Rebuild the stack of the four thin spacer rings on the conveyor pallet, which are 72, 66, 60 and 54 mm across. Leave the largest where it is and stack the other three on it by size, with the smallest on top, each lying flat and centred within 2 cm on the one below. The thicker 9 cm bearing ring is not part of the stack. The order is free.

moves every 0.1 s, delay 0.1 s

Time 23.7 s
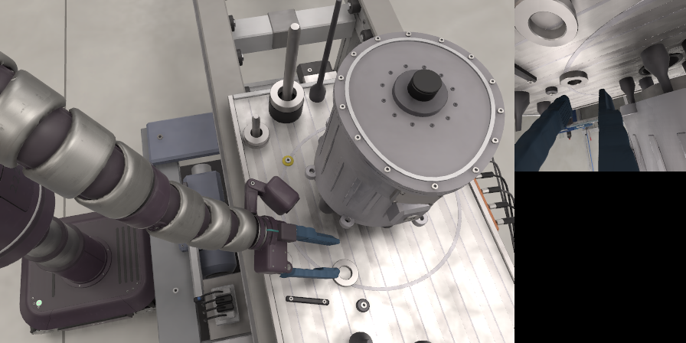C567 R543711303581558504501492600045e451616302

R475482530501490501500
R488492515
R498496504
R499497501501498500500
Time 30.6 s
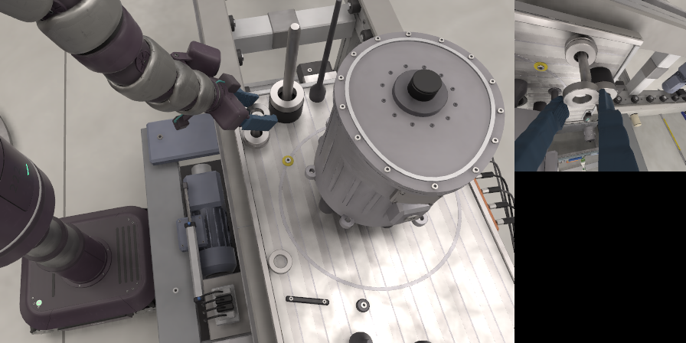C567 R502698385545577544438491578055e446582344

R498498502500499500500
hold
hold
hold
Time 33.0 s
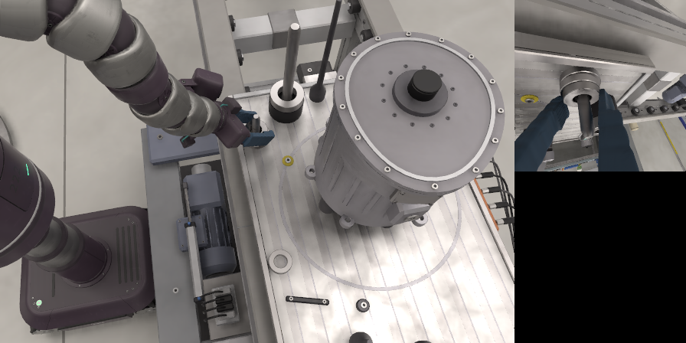C567 R502719385543578546437489577055e453602344

hold
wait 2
R499498500500500500519
hold
hold
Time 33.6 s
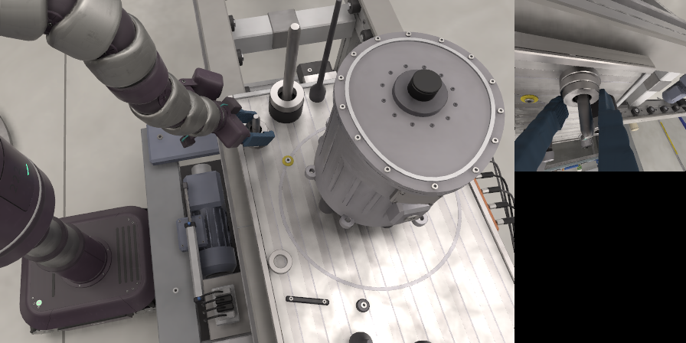C567 R502719385543578546438489577062e453601344

hold
hold
R498494501
R497488503
R497478503500500501500
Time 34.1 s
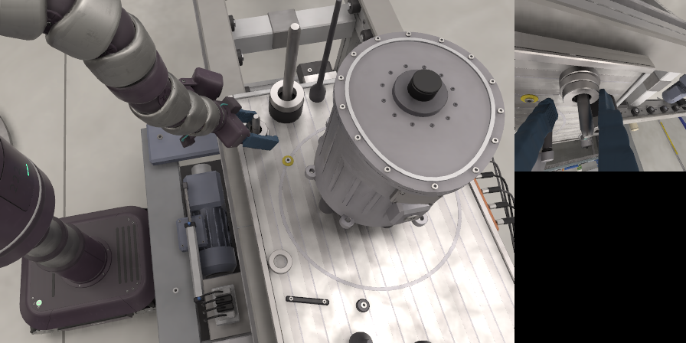C567 R502718385543578546438489577074e453601345

R497470502
R498464501
R498465501501499500500
R498472501
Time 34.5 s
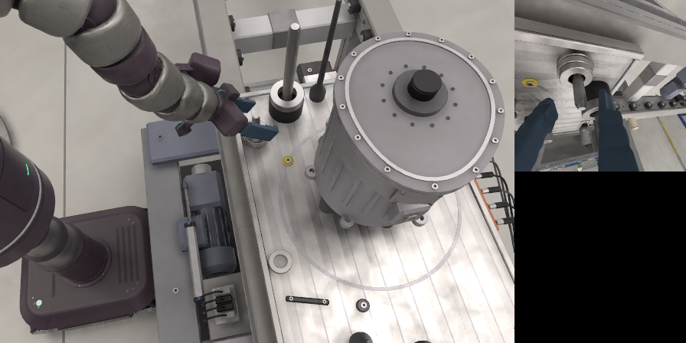C567 R501705386543578545438489578074e448587344

R498481501
R498490500
R499496500
hold
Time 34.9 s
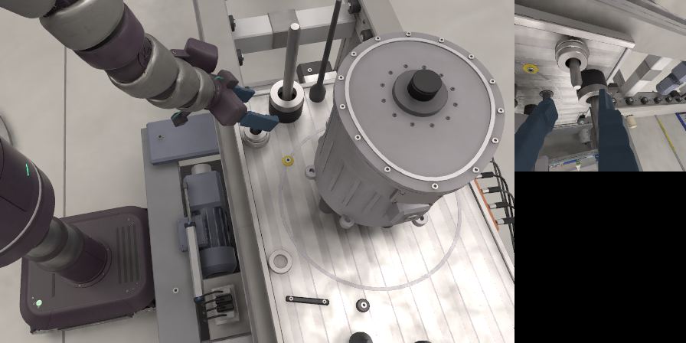C567 R501698386543578546437489577074e447583344

hold
R500498490499502501500
R501496479499505501500
R503497467499506502500
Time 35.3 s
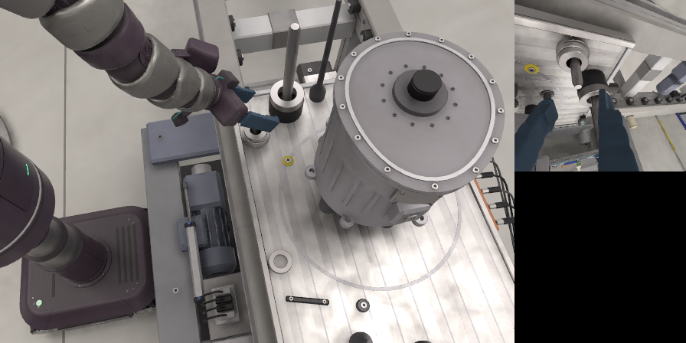C567 R501698385543578545438488578074e447582343

R504499457498506502500
R505502450498506502500
R505504447498507502500e502502461
R506506447498506502500
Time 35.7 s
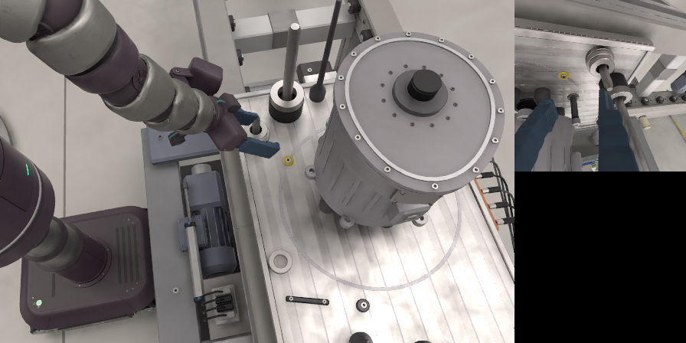C567 R503698367544580540446488583074e446581331

R505508448498506502500
R505510448498506502500
R505512449498506501500
R506513449498505501500
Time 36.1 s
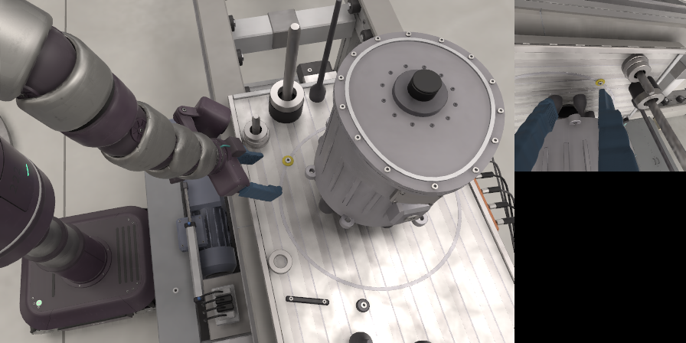C567 R505702343545583534454488588074e447583314

R508512449498506501500
R510513450498506501500
R510516452498506501500
R511517456498506501500
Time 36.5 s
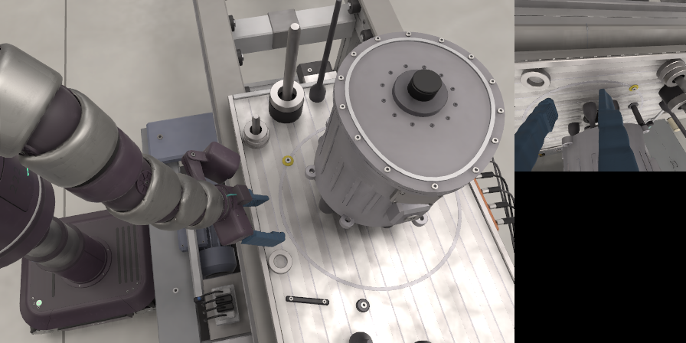C567 R508709320545585529461488592074e449589301

R511515461497506500500
R509512472497505499500
R506508483498504499500
R503502492
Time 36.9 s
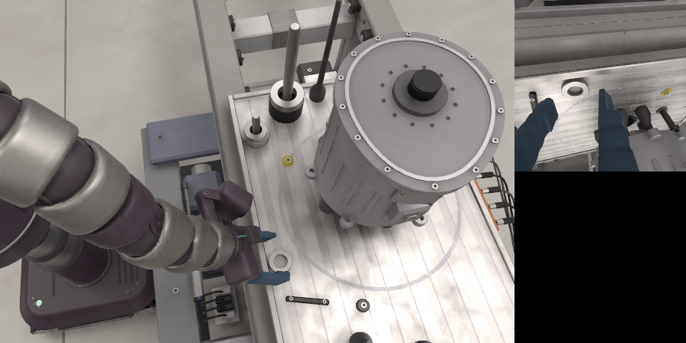C567 R511717304544586524468490594074e450597292

hold
hold
R500498502
R500500501
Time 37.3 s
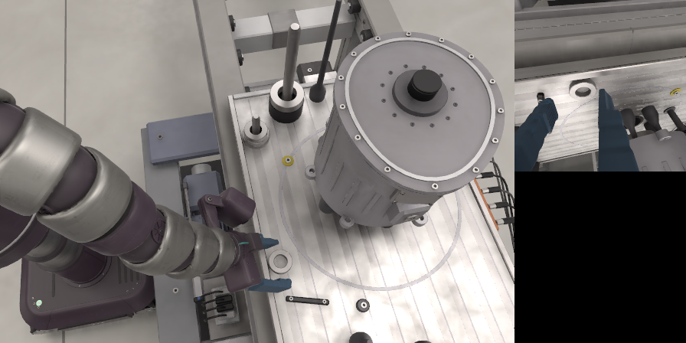C567 R512718301545586523470491595074e450598291

R504505503
R508510504500501500500
R509512504
R507512504
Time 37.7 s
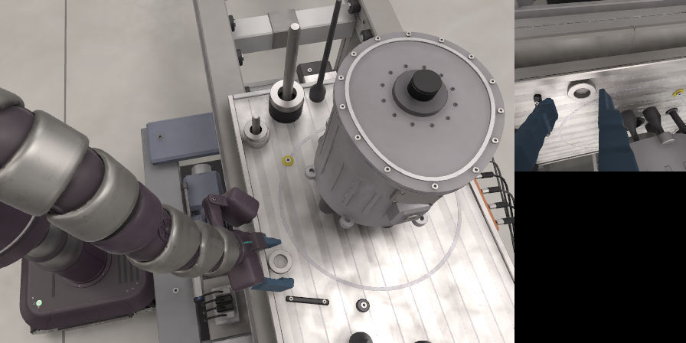C567 R514721302545586522471491595074e452601292

R506510504
R505508504
R503503502
hold
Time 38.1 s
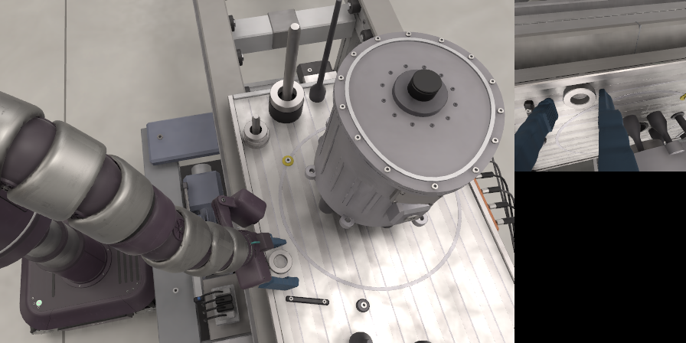C567 R518727303545586522471491595074e454607293

R500499501
R499499501
R499499500500500500486
R499499498
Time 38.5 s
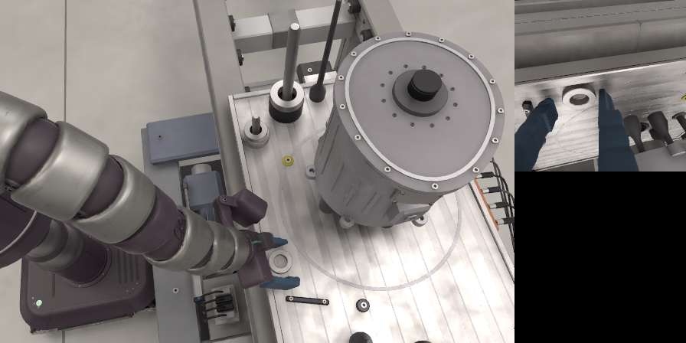C567 R518727304545586522471491595074e454607293

R499499497
hold
R499499500
R499499500500500500479
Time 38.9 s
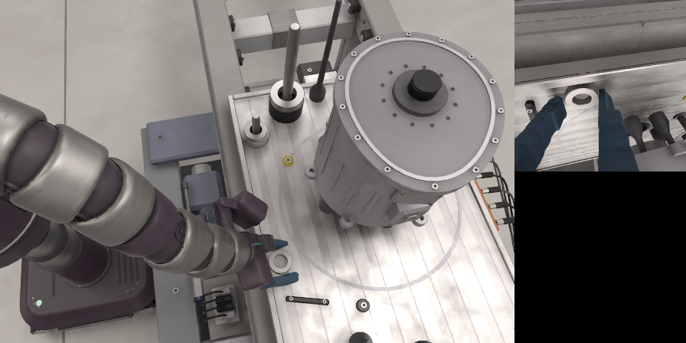C567 R518727303545586522471491595060e454608292

hold
hold
hold
R499497501
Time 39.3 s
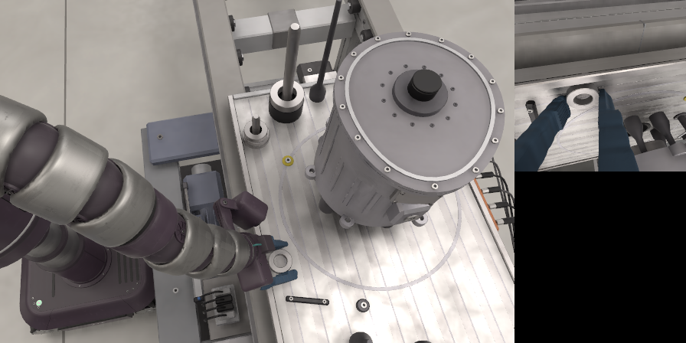C567 R518727302545586522471491595053e454608292

R499490502
R499481503500499499500
R496473511500497500500
R494468521500496501500
